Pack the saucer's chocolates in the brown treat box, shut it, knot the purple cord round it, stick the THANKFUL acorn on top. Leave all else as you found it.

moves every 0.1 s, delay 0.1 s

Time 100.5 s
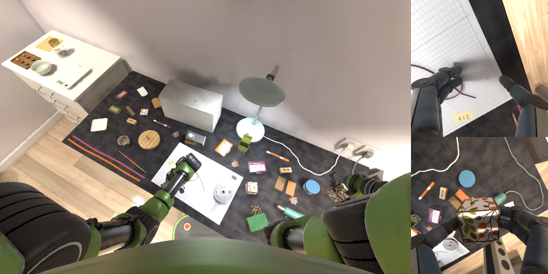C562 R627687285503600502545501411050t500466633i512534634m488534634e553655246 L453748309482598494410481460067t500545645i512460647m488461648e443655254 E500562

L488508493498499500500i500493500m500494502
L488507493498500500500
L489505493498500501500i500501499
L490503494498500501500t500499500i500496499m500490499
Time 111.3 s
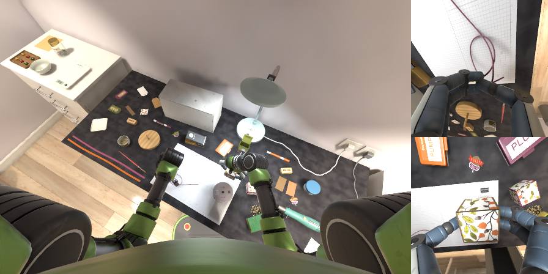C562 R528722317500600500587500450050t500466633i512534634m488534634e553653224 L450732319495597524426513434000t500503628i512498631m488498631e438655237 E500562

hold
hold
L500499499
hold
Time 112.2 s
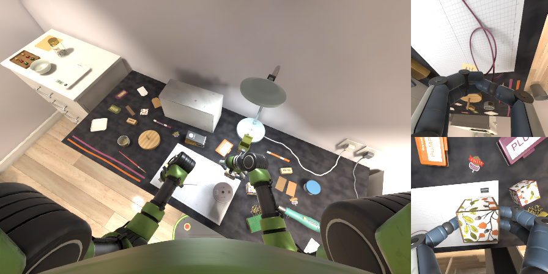C562 R528722317500600500587500450050t500466633i512534634m488534634e553653224 L449731320483593534425510435000t500503628i512498631m488498631e437655237 E500562

L502493501509507464500
L503493502509507464500
L503494502510507464500
L503495503510507465500
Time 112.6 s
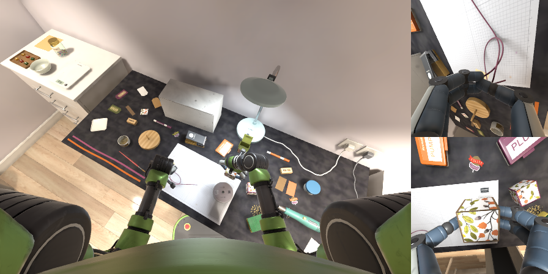C562 R528722317500600500587500450050t500466633i512534634m488534634e553653224 L451729321522589541431544442000t500503628i512498631m488498631e437653225 E500562

L502495502509506471500
L501496501506503482500
L500498500
hold
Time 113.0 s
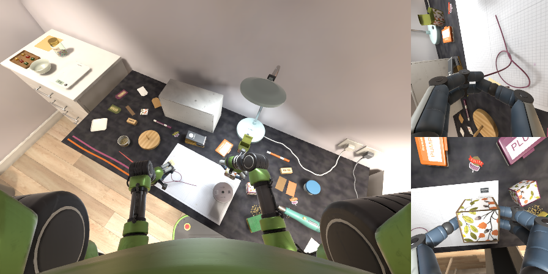C562 R528722317500600500587500450050t500466633i512534634m488534634e553653224 L453727322553571546447570452000t500503628i512498631m488498631e444652222 E500562

hold
hold
hold
R484504502 L490501500493501501500
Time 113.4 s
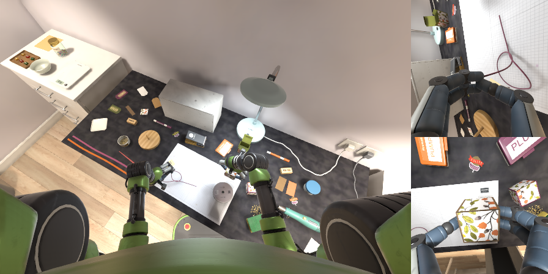C562 R528722317500600500587500450050t500466633i512534634m488534634e553653224 L453727322555570546449572453000t500503628i512498631m488498631e444652222 E500562

R467508504 L480503501485501501500
R454511505500499500500 L472504503479502501500
R450511506 L469505504477501501500
R449511506500499501500 L470506503477501502500
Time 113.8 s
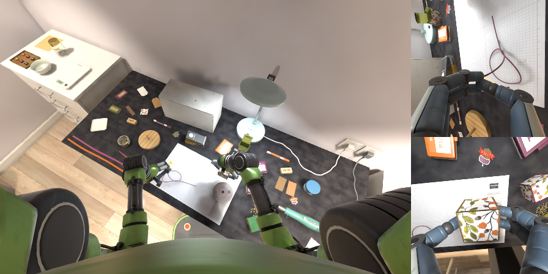C562 R518724319501600500587499450050t500466633i512534634m488534634e555654228 L447728322555577534447563443000t500503628i512498631m488498631e444654230 E500562

R449511506 L472509501478501504500
R449511505500499501500 L475513499481500506500
R449511505 L478516498484500507500
R449511505501499501500 L480520498486499508500
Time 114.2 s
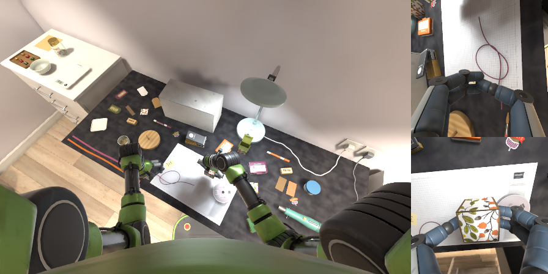C562 R501728321501600499587499451050t500466633i512534634m488534634e555655236 L438732322551585515445545430000t500503628i512498631m488498631e441655244 E500562

R452511505501499501500 L481520498488499508500
R466507503 L487515498491499506500t500503501i500498500m500498500
R481503501500499501500
L498502499t500502501
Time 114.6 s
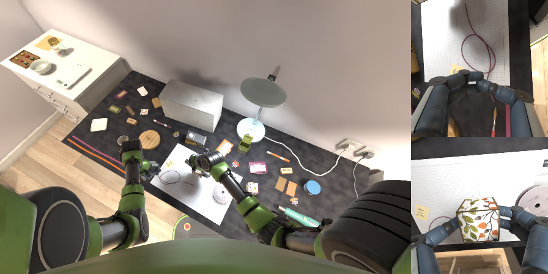C562 R487732323500600500588500452050t500466633i512534634m488534634e551655245 L432738321544589504443532424000t500504629i512497631m488497631e439655253 E500562

Lt500499500i500501499m500501499
R501499499 Lt500499500i500500499m500501499
hold
hold
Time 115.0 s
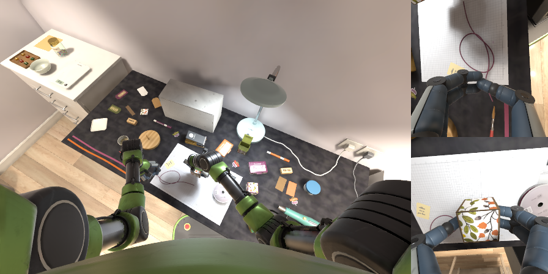C562 R486732323500600500588500453050t500466633i512534634m488534634e550655246 L431739321544590503443530424000t500504629i512496631m488496631e438655254 E500562

hold
R501500499
hold
hold
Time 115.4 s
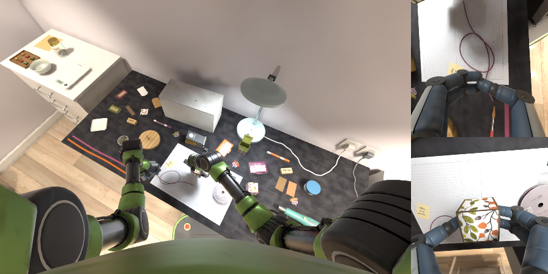C562 R486732323500600500588500453050t500466633i512534634m488534634e550655246 L431739321544590503443530424000t500504629i512496631m488496631e438655254 E500562

hold
hold
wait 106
R483499502500499500500 L492498501498495504500
R466499505 L484497504495490509500t500503501i500499500m500498500
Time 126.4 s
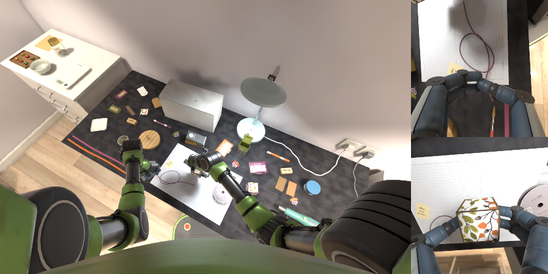C562 R486732323500600500588500453050t500466633i512534634m488534634e550655246 L431739321544590503443530424000t500504629i512496631m488496631e438655254 E500562

R452499508500498500500 L477496506493486512500t500508501i500494500m500493500
R448500509500498499500 L475496507493485513500t500511501i500490500m500490500
R447500510500497500500 L474495507493484514500t500509500i500491500m500491500
R449500509500497500500 L476495506494485513500i500494500
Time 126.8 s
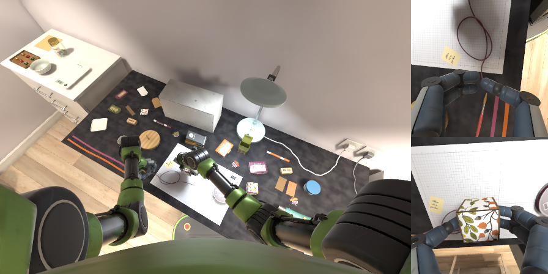C562 R471732326501600500589499455050t500466633i512534634m488534634e543654253 L424738323531595502452518414006t500512630i512489631m488489631e437654258 E500562

R456504507 L483496504496489510500
R465510505501498500500 Lt500501500
R478519503
R489524501
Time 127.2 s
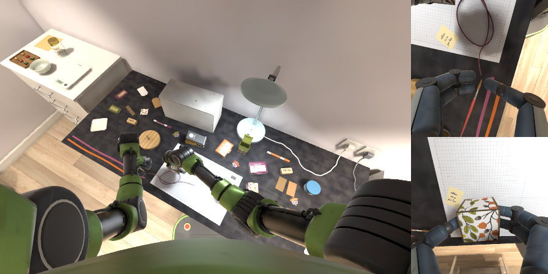C562 R457735328501600500590499457050t500466633i512534634m488534634e532651262 L418737325521598501461509408013t500516629i512485631m488485631e436654261 E500562

R496520500500500501500
R500511499
hold
hold
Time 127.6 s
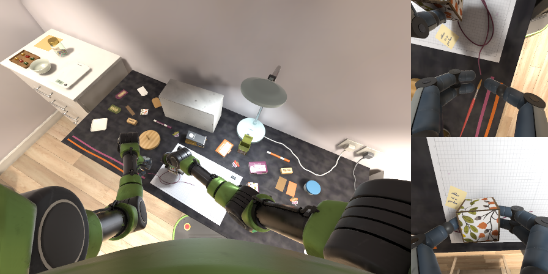C562 R455741329500600500590500457050t500466633i512534634m488534634e528649266 L418737325521598501461509408013t500516629i512485631m488485631e436654261 E500562

hold
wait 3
R500499499 L502499499
hold
hold
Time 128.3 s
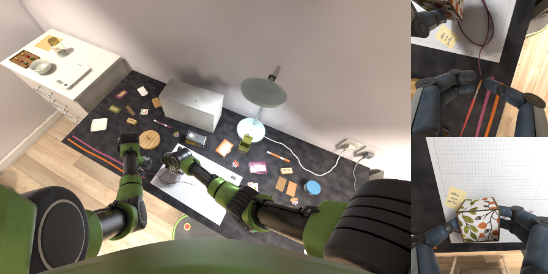C562 R455741329500600500590500457050t500466633i512534634m488534634e528650266 L418737325521598501461509408013t500516629i512485631m488485631e436654261 E500562

hold
hold
R501507499
R500515500
R501518500
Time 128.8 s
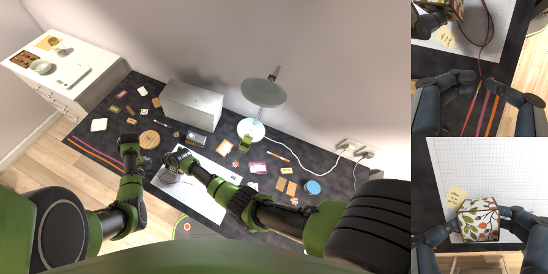C562 R455742329500600500590500457050t500466633i512534634m488534634e528649267 L419737325521598501461509408013t500516629i512485631m488485631e436654261 E500562

R500515500
R501509499
hold
hold
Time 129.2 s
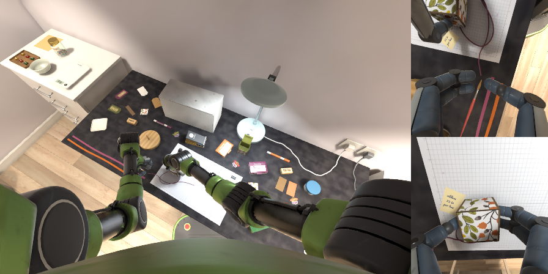C562 R455747329500600500590500457050t500466633i512534634m488534634e525648269 L419737325521598501461509408013t500516629i512485631m488485631e436654261 E500562

hold
Rt500503499i500498500m500498500
Rt500501500i500499500m500499500
Rt500499501i500501501m500501501
Rt500498503i500502503m500502503
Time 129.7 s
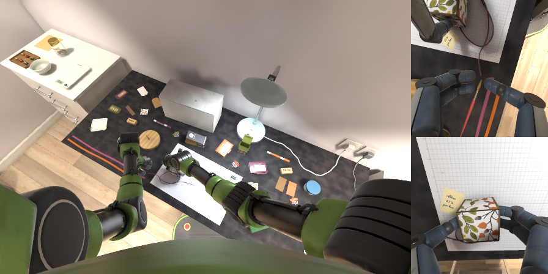C562 R455747329500600500590500457050t500466633i512534634m488534634e525648269 L419737325521598501461509408013t500516629i512485631m488485631e436654261 E500562

Rt500497505i500504505m500504505
Rt500496507i500504507m500504507
Rt500494507i500505507m500505507
Rt500495505
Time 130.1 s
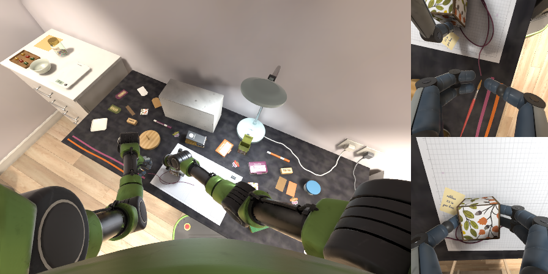C562 R455747329500600500590500457058t500463638i512538639m488538639e525648269 L419737325521598501461509408013t500516629i512485631m488485631e436654261 E500562

Rm500502502
Rt500498501
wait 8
R501496499
R500482499500499500500
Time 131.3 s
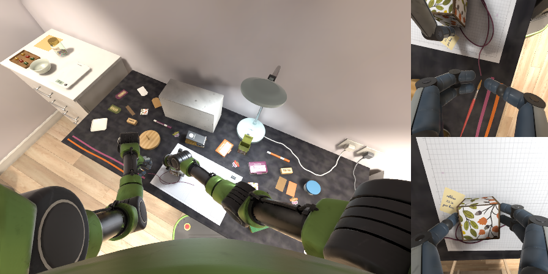C562 R455747329500600500590500457067t500457643i512542644m488542644e525648269 L419737325521598501461509408013t500516629i512485631m488485631e436654261 E500562

R501467499500497500500t500504494i500496494m500496494
R504464497501491500500t500512487i500488487m500488487
R507471494501484500500m500488488
R509483491501478500500t500511492i500490492m500490492
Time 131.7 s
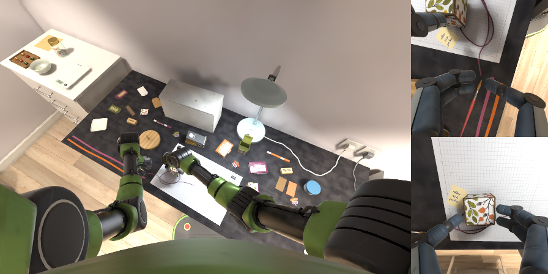C562 R455738328500600501593500462051t500465635i512533636m488533635e528650266 L419737325521598501461509408013t500516629i512485631m488485631e436654261 E500562

R510491491501474500500t500509496i500491497m500491497 L501500499500499501500
R511497490501471499500t500509499i500489499m500487499 L504505499501497504500
R511499490501469499500t500510500i500491500m500491500 L508510498502495507500
R511500488501469499500t500503499i500498499m500499499 L512514497503493509500
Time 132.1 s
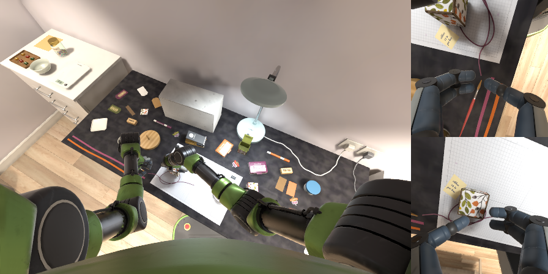C562 R458735326501600502600500491028t500476629i512522631m488521630e532651264 L419738325519598502463509408013t500516629i512485631m488485631e436654261 E500562

R511501488501469499500t500503500i500497500m500498500 L513516497503492510500
R512501488501469499500i500499500m500499500 L514517497504492510500
R512501489501468499500t500504499i500497500m500497500 L513516497504493510500
R512501489501468499500t500501500i500499500m500500501 L509511498503495507500
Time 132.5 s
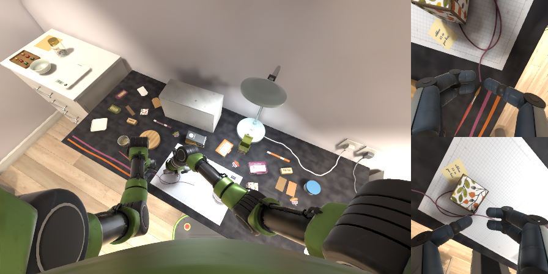C562 R462735322501600504596498527021t500480629i512519631m488518630e533651264 L423743324507600506470508405013t500516629i512485631m488485631e438654259 E500562

R511501489501469498500t500502499i500498500m500499500 L505505499
R511501489501469498500t500502500i500497500m500497500
R511501489501469498500t500501500i500499500m500499500
R512501489500469498500t500503499i500498499m500497499
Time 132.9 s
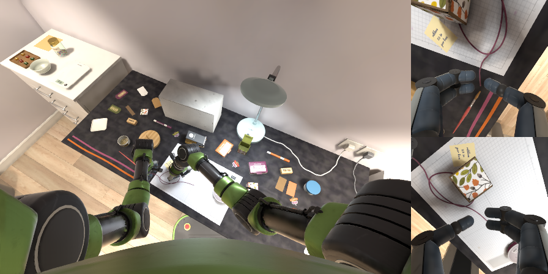C562 R465736319501600506580496559016t500483629i512516630m488516630e533651264 L424746324502600508472509404013t500516629i512485631m488485631e439654258 E500562

R512501489500469497500t500501500i500499500m500499500
R511502489501469497500t500502499i500498499m500498499
R511503489501470497500t500500501i500499500m500499500
R510505489501472497500
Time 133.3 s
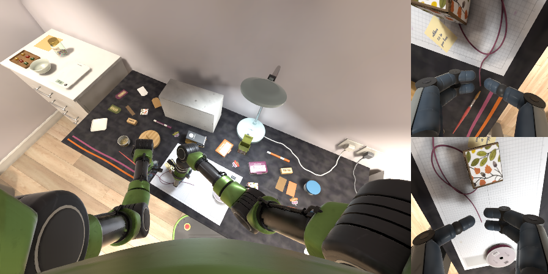C562 R469737315501600507554493584013t500485628i512515630m488515630e532651265 L424746324502600508472509404013t500516629i512485631m488485631e439654258 E500562

R510509490500474497500t500499501i500501501m500500501
R508519492500479498500
R506527494500486499500
R503523496500492499500
